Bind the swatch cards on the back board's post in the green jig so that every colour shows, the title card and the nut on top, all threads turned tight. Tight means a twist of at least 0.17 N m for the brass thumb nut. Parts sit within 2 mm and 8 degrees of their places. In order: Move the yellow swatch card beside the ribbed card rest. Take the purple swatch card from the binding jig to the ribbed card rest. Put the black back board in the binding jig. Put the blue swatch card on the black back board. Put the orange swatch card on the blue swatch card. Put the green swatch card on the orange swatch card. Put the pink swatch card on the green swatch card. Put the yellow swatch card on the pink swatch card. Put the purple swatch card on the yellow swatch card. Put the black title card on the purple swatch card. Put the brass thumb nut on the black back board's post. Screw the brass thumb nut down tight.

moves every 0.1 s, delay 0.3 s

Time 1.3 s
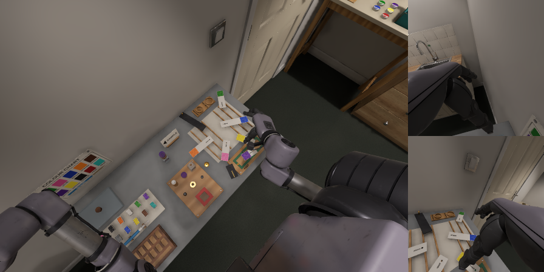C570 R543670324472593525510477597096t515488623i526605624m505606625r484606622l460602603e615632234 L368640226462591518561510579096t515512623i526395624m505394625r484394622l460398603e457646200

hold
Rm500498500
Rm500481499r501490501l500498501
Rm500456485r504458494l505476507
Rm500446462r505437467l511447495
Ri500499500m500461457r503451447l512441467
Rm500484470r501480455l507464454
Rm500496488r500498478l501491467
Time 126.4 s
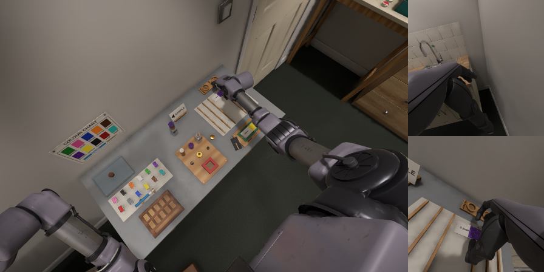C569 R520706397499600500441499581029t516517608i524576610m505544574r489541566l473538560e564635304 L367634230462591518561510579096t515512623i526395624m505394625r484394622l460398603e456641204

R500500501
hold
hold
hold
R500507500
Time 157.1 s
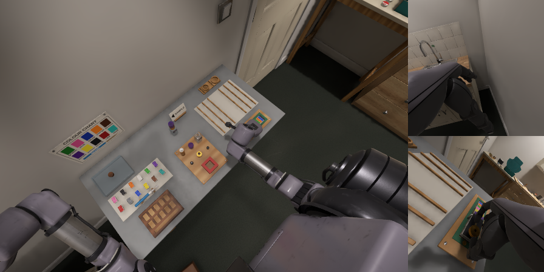C569 R553710340501600499560500580019t515522609i523570610m505543572r489541564l473538558e585645255 L367635230462591518561510579096t515512623i526395624m505394625r484394622l460398603e456641204

R499499501500442501500
R499499501500448502500
R498499501500451502500
R499499501500453501500
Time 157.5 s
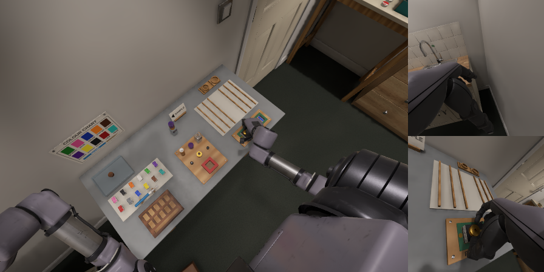C569 R552710340502600499479501598019t515523609i523570610m505543574r489540566l473538559e606636256 L368635230462591518561510579096t515512623i526395624m505394625r484394622l460398603e456641204

R499500502499455501500
R498500501499455500500
R498499500499454500500
R497497500499460501500
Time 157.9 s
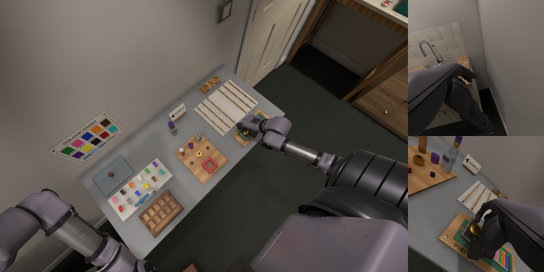C569 R552710341501600501421500561019t515523609i523570610m505543574r489540566l473538559e617625270 L368635230462591518561510579096t515512623i526395624m505394625r484394622l460398603e456641204

R498497500499476502500
hold
hold
hold
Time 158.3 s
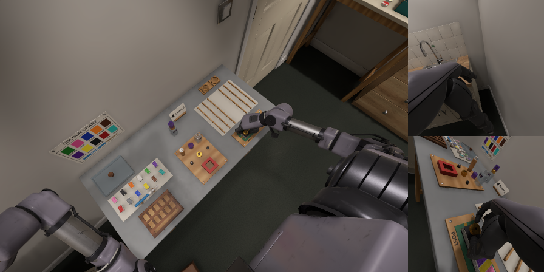C569 R551710341501600501400501505019t515523609i523570610m505543574r489540566l473538559e617620286 L368635230462591518561510579096t515512623i526395624m505394625r484394622l460398603e456641204

R499502501499501500500t501502500i500497500
R500503500499502500500t500504500i499495500
R500503500500503500500i499495500
R501501500500504500500t500503500i500495500
